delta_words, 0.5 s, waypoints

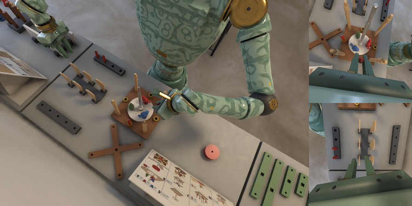R -353 605 494, 18 97 -15, -33 -8 -94, 24. L 40 639 264, -43 86 28, 54 0 84, 13. Base. Camera 832, 4 92 40, 100 -5 0

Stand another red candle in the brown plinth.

R right 0 L right 2 down 93 near 4 tipaway 0 close 12 B500500500
